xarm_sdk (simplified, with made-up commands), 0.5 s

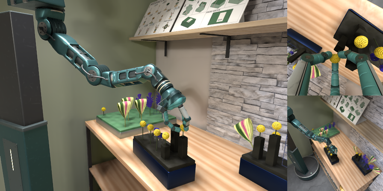R 125 -671 214, 18 -35 -92, 56 80 -19, 19, tips 0 -17 151, 15 9 151, -16 9 151. Base. Camera -569 -897 489, 85 49 -21, 50 -87 1
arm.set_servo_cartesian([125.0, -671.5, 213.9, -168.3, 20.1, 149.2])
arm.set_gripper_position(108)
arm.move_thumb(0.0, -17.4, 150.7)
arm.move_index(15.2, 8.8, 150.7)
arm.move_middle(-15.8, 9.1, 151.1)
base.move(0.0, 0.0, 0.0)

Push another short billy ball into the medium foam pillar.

arm.set_servo_cartesian([124.9, -671.9, 228.9, -168.3, 20.0, 149.1])
arm.set_gripper_position(152)
arm.move_thumb(0.0, -21.1, 151.1)
arm.move_index(18.1, 10.3, 151.2)
arm.move_middle(-19.8, 11.3, 150.8)
base.move(-0.1, 0.0, 0.0)
